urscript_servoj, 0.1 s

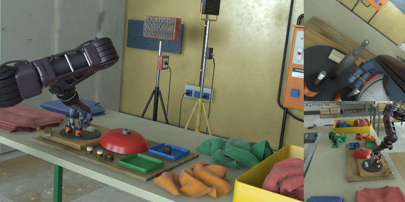R joints 111 24 -125 116 58 -70 121, 500 -52 77, 2 6 -100, 95 -32 0, 33, tips 13 17 105, 20 62 105, 5 62 105, -8 33 54, -18 32 50. Torso joints 564. Base. Camera -644 -1062 505, 84 51 -20, 53 -84 7
servoj([1.9385, 0.4141, -2.1738, 2.0246, 1.0177, -1.2274, 2.1186])
rq_move(152)
set_thumb([0.013, 0.017, 0.105])
set_index([0.020, 0.062, 0.105])
set_middle([0.005, 0.062, 0.105])
set_ring([-0.008, 0.033, 0.054])
set_little([-0.018, 0.032, 0.050])
set_torso([0.564])
set_base([0.000, 0.000, 0.0000])

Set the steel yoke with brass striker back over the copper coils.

servoj([1.9992, 0.4254, -2.1393, 2.0359, 1.0931, -1.2532, 2.0682])
set_thumb([0.012, 0.016, 0.105])
set_middle([0.006, 0.063, 0.105])
set_ring([-0.008, 0.034, 0.055])
set_little([-0.017, 0.032, 0.050])
